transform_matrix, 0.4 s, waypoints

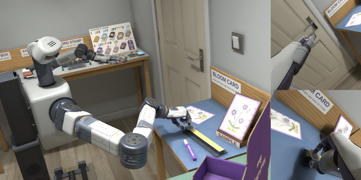R 578 -303 44, 36 -8 -93, 91 -19 37, 10, tips 15 29 124, 15 65 125, 6 43 74, -10 40 66, -21 39 60. L 477 302 194, 31 -14 -94, -85 40 -34, 29, tips 55 -104 74, 27 -143 97, 4 -153 102, -17 -145 97, -40 -123 85. Base. Camera -103 -1329 757, 37 85 -38, 88 -45 -13
right matrix: 0.209 0.908 0.362 0.578 0.978 -0.193 -0.081 -0.303 -0.003 0.371 -0.929 0.044; gripper: 0.010; thumb: 0.015 0.029 0.124; index: 0.015 0.065 0.125; middle: 0.006 0.043 0.074; ring: -0.010 0.040 0.066; little: -0.021 0.039 0.060
left matrix: -0.426 -0.851 0.308 0.477 -0.905 0.401 -0.144 0.302 -0.001 -0.340 -0.940 0.194; gripper: 0.029; thumb: 0.055 -0.104 0.074; index: 0.027 -0.143 0.097; middle: 0.004 -0.153 0.102; ring: -0.017 -0.145 0.097; little: -0.040 -0.123 0.085
base: 0.000 0.000 0.000

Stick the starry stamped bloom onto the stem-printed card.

right matrix: 0.210 0.908 0.363 0.581 0.978 -0.193 -0.081 -0.303 -0.003 0.372 -0.928 0.036
left matrix: -0.426 -0.850 0.308 0.477 -0.905 0.401 -0.144 0.301 -0.001 -0.340 -0.940 0.194; thumb: 0.055 -0.105 0.074; middle: 0.004 -0.154 0.102; ring: -0.018 -0.144 0.097
